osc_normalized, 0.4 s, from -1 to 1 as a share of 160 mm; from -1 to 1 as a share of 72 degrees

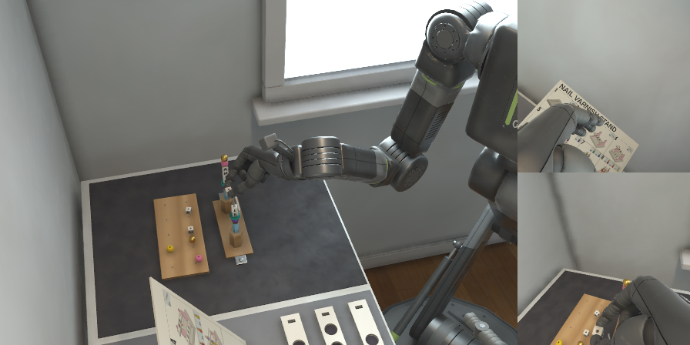R 397 -425 187, 60 -29 -74, -44 -90 -1, 1, tips 15 36 124, 16 59 125, 7 44 66, -10 42 59, -22 41 54. L 510 106 387, -5 -98 -17, -100 5 1, 96, tips 15 12 123, 21 -106 124, 4 -106 125, -13 -107 122, -28 -104 102. Base. Camera 944 234 1088, -48 -51 -71, -73 69 0

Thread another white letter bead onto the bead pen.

[-0.037, -0.006, -0.001, 0.000, 0.000, -0.007, 1.00, 0.000, 0.000, 0.000, 0.000, 0.000, 0.000, 0.000, 0.000, 0.000, 0.000, 0.000, 0.000, 0.000, 0.000, 0.000, 0.000, 0.000, 0.000, 0.000, 0.000, 0.000, -1.00, 0.000, 0.000, 0.000, 0.000, 0.000, 0.000, 0.000, 0.000, 0.000, 0.000, 0.000, 0.000, 0.000, 0.000, 0.000, 0.000, 0.000, 0.000]
